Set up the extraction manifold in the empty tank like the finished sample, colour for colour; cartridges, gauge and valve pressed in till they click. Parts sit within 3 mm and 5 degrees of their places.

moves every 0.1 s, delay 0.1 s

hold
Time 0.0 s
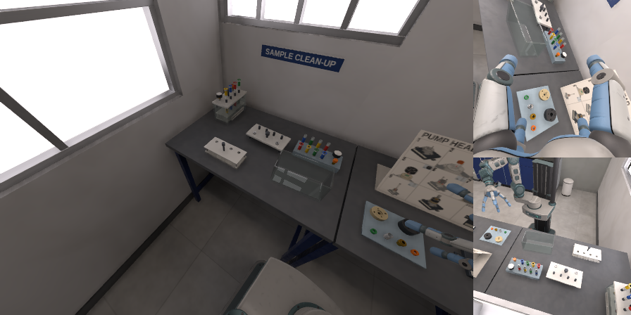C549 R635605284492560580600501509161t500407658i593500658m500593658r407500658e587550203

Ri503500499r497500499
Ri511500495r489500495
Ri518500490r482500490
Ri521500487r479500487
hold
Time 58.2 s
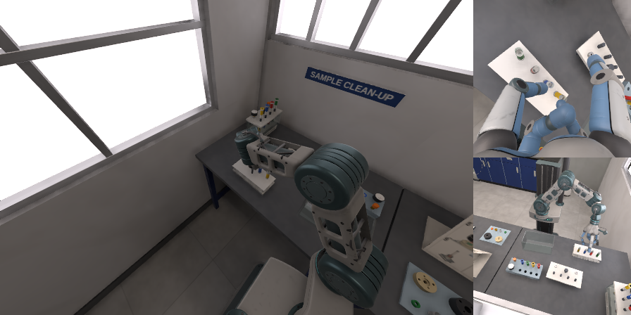C549 R528648368526592529575500434030t500476657i594500658m500525658r524500598e543562293

R489501507487504513500
R491502506488503512500
R494503505490502510500
R494504504492502509500
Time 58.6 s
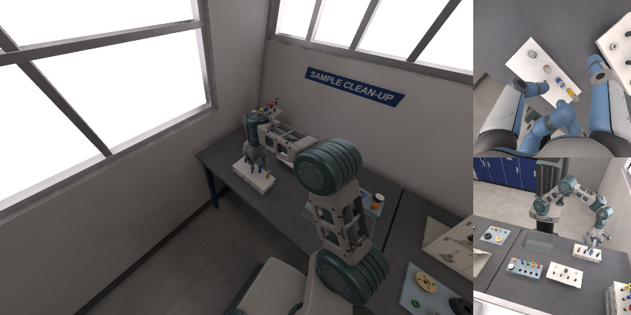C549 R523648370510599510572500431030t500476657i594500658m500525658r524500598e546566301

R496505503494502506500
R499505502496502504500
R499504500
hold
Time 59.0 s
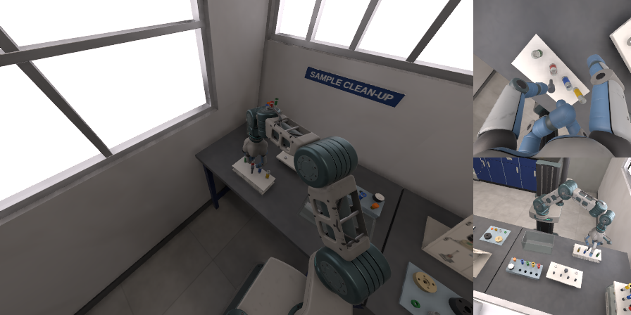C549 R521650371502600501571500429030t500476657i594500658m500525658r524500598e548570306

hold
hold
Ri524500486r486500532
R500500500i523500487r419500566
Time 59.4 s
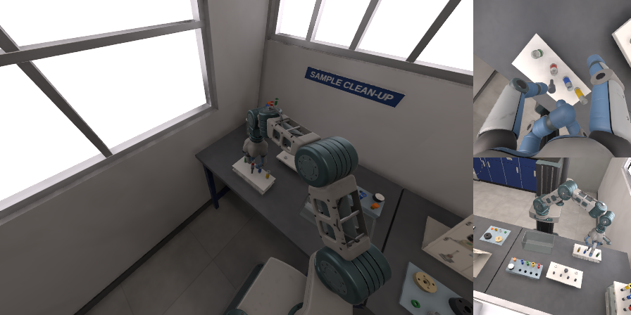C549 R521651371500600500570500429030t500476657i594500658m500525658r524500598e549570307

Ri517500490r357500538
Ri512500491r374500517
R500501500i509500493r413500479
R499506500500499500500i509500493
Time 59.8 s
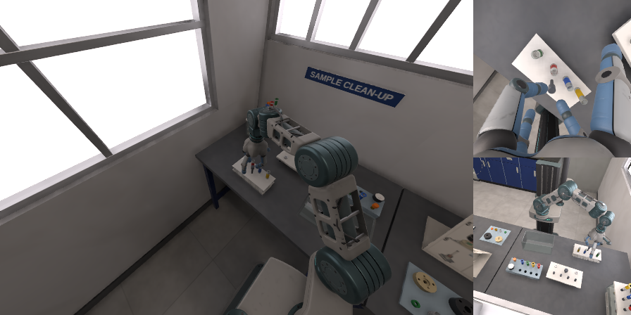C549 R521651371500600500570500429030t500476657i615500645m500525658r411500660e549570307

R499512501499499501500r485500488
R499515501r493500494
R500514501
R501511499
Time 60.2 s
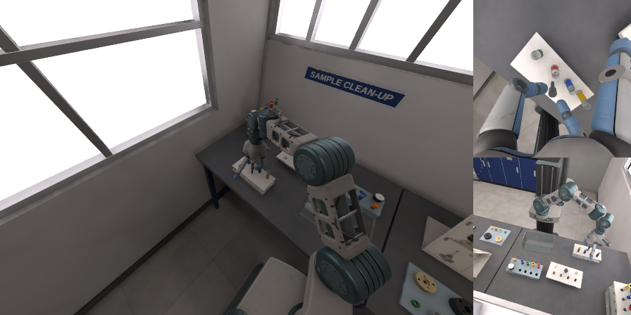C549 R520655372499600499571500429030t500476657i623500639m500525658r378500640e549571308

R501508499r499500499
hold
hold
hold
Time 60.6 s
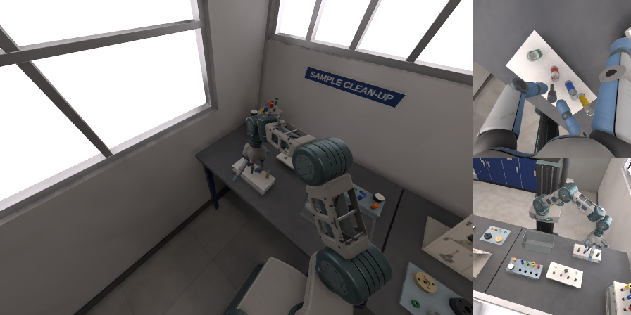C549 R520659372499600499571500429030t500476657i624500638m500525658r376500638e549572309

hold
Rt500505500m500494500
hold
Rt500505500m500494500
Rt500505500m500494500
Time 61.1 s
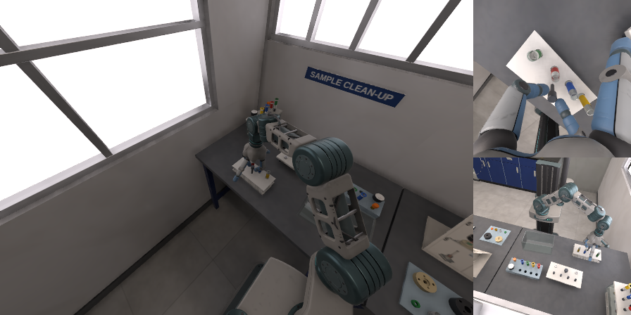C549 R520658372499600500571500429021t500480657i624500638m500520658r376500638e549572309

Rt500505500m500494500
Rt500505500m500494500
Rt500507496m500488493r501500501
Rt500522486i497500503m500466476r504500504
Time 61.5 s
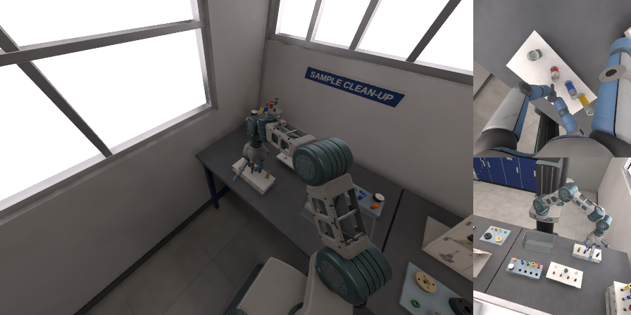C549 R520658372499600500571500429015t500483658i624500638m500517659r376500638e549572309

Rt500534473i494500505m500451453r506500505
Rt500536470i493500506m500449447r507500506
R500497500i493500506m500449447r507500505
R500489500i493500505r507500505
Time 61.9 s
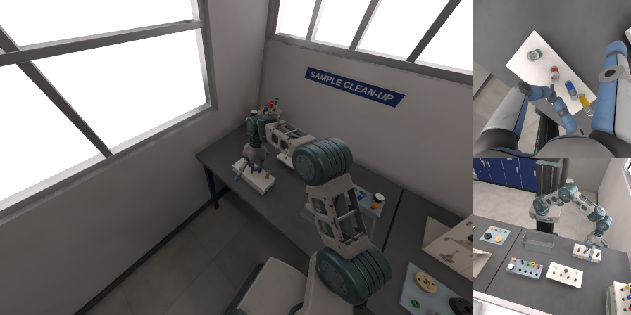C549 R520659372499600499571500429011t500485656i619500643m500515657r381500643e549572309

R501479500501499500500t500535472i493500505r507500505
R504469497501494500500i493500505r507500505
R509464493500489500500t500535473i493500505r507500505e509490490
R513467491499486500500i493500505r507500504e512491489
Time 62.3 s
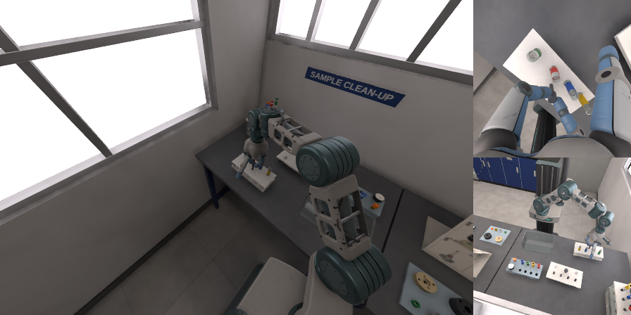C549 R522649371499600500575501434010t500486655i610500649m500515657r390500649e550569306

R515473490500484499500i496500503r507500504e511492488
R514479490500483499500i499500500r507500504e510491488
R514483490500483500500i503500498r507500503
R515486490500483500500
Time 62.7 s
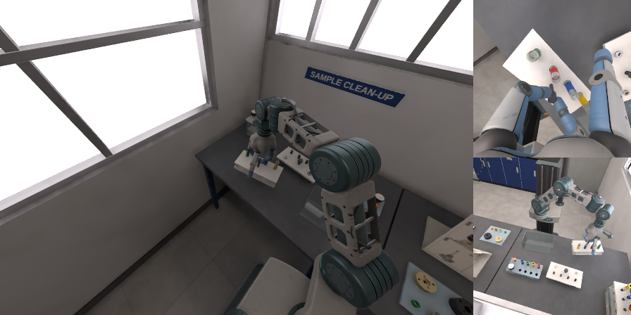C549 R527639367500600500588500453010t500486655i606500652m500515657r398500654e555566301

R515487490500483500500
R515487490500484499500
R515488490500483500500
R515490490500483500500
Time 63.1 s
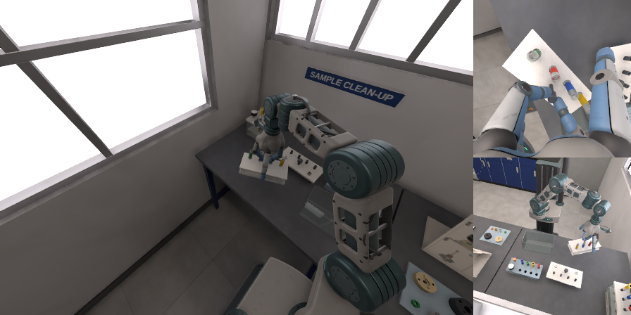C549 R534634363501600500597500477010t500486655i608500651m500515657r402500655e559562296

R515490490500483500500
R514490489500483500500
R514491489500483500500
R515492490500484500500
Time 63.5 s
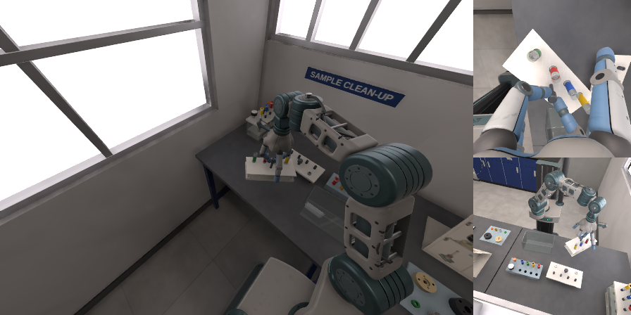C549 R540630358500600501600500502010t500486655i608500651m500515657r402500655e564559291

R515492490500484500500
R515493490501483500500
R515493490501483500500t500534474m500449446r500500501
R515493490500483500500
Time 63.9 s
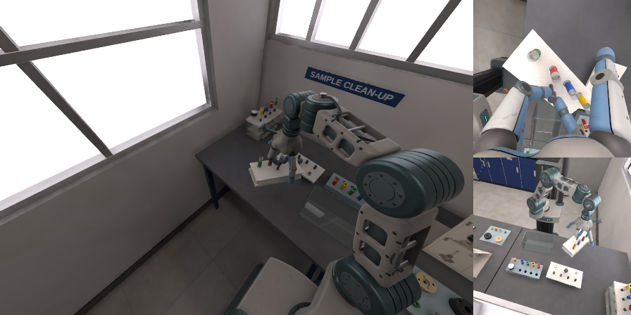C549 R546627354500600502596500527010t500486655i608500651m500515657r402500655e568557285

R514493490500483500500
R514494489500484499500
R514493489501484499500
R515494490501483500500
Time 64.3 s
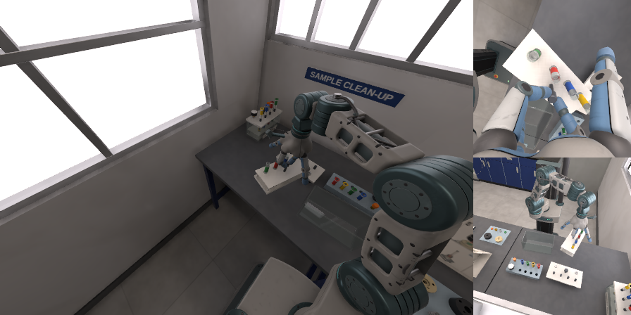C549 R552625350500600502587499550010t500486655i608500651m500515657r402500656e572555280

R515494490501483500500
R515495490500483500500
R514495490500483500500
R514495490500484500500
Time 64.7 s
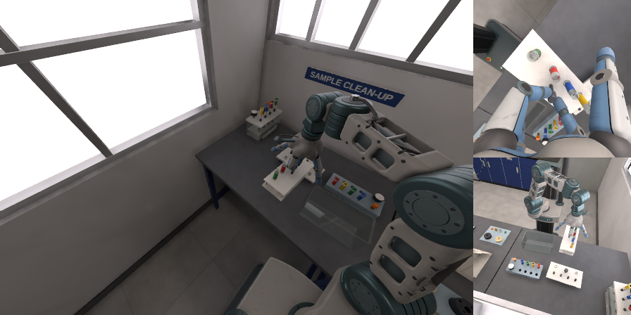C549 R559623345500600503571498570010t500486655i608500651m500515657r402500656e576554274

R514495489500484500500
R514495489500483500500
R515496490501483500500m500448445
R515496490501483500500
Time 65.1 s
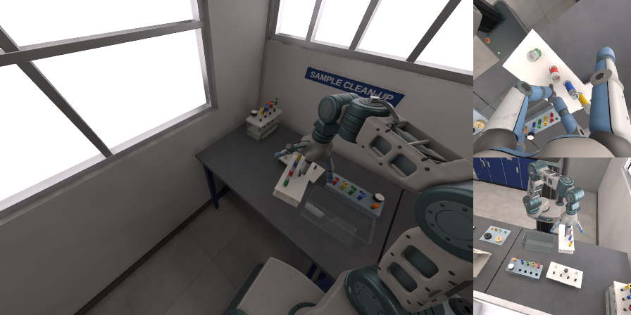C549 R565621341499600503551498586010t500486655i608500651m500515657r402500656e580553269

R514496490500483500500
R514496489500483500500
R515496490500484499500
R514496490500484499500
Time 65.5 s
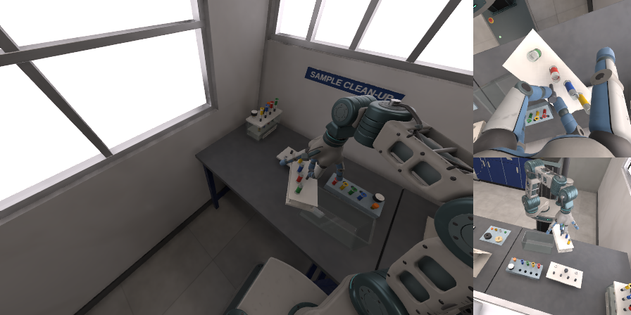C549 R570621337498600504531497595010t500486656i608500651m500515657r402500656e583552263

R513497490500483500500
R514498490500483500500
R515497490500483500500
R514497490500483500500
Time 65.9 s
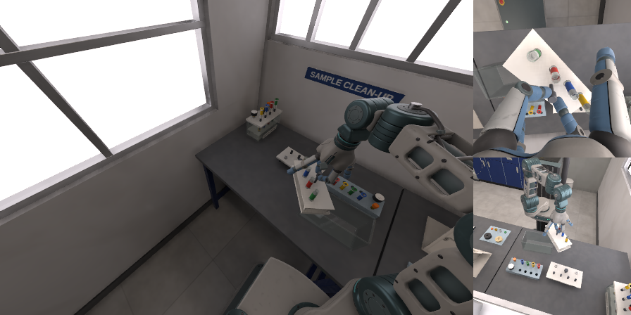C549 R576620333498600504506496600010t500486656i608500651m500515657r402500656e585551259

R514498490500483499500
R514498490500484499500
R514498490499484500500
R514498490499483500500
